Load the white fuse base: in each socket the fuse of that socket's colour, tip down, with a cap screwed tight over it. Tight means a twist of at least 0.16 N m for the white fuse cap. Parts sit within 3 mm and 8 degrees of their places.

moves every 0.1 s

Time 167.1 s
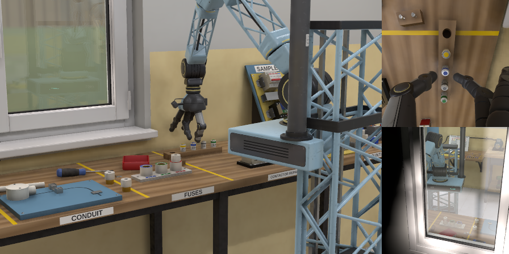C510 R505614826500600500448500585036t500469676i530624658m500528678r470624657e530460753

R500515500t500504500i500501499m500496500r500500499
R500513500t500504501m500497501
R500507500t500504500m500496500
Rt500504500m500496500
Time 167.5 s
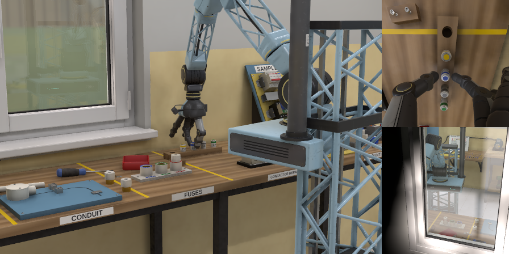C510 R505620826500600500448500585027t500473676i530625657m500524678r470620662e528462755

Rt500505500m500495500
R500500500t500505500
Rt500505500m500496500
Rt500501500m500498500
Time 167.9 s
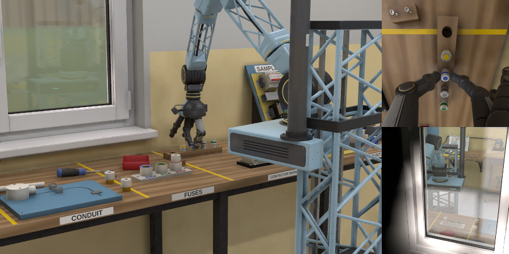C510 R505620826500600500448500585019t500478676i530625657m500520678r470619662e528462755

Rt500503498i500497502m500493497r500504497
Rt500507497i500493506m500487495r500499500
R501499500t500509496i500493506m500485494r500495504
R500490500t500508497i500492506r500492506
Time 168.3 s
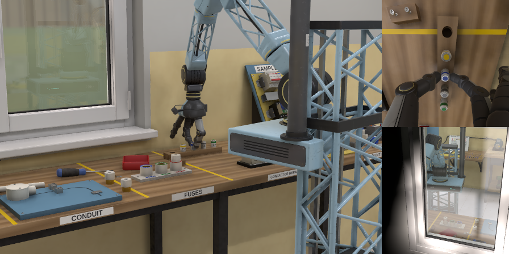C510 R505620826500600500448500585017t500478675i530619662m500519677r470618662e528462755

R500478499500499500500t500508497i500492506r500492506
R498464495500498500500i500492506r500492505e507482479
R495458489500495500500i500492505r500492505
R487463475500484500500i500492505r500492505
